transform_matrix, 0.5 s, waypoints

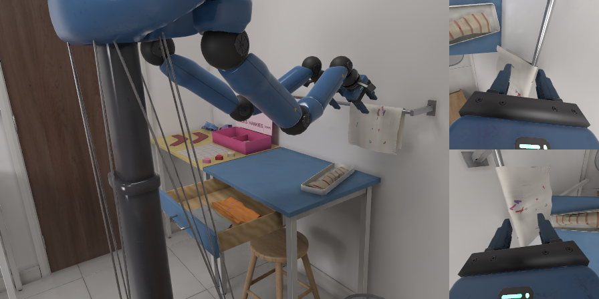R 795 -73 1157, 72 1 -69, -69 -1 -72, 54. L 795 67 1157, 72 0 -69, 69 0 72, 52. Base. Camera -384 -984 1431, 48 83 -29, 85 -52 -7
right matrix: 0.014 -0.695 0.719 0.795 -1.000 -0.006 0.013 -0.073 -0.005 -0.719 -0.695 1.157; gripper: 0.054
left matrix: -0.001 0.693 0.721 0.795 1.000 -0.001 0.003 0.067 0.003 0.721 -0.693 1.157; gripper: 0.052
base: 0.000 0.000 0.000

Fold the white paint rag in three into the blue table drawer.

right matrix: 0.013 -0.694 0.720 0.794 -1.000 -0.009 0.010 -0.070 -0.001 -0.720 -0.694 1.158
left matrix: -0.001 0.692 0.722 0.794 1.000 0.001 0.001 0.069 0.000 0.722 -0.692 1.158
base: 0.014 -0.059 0.000
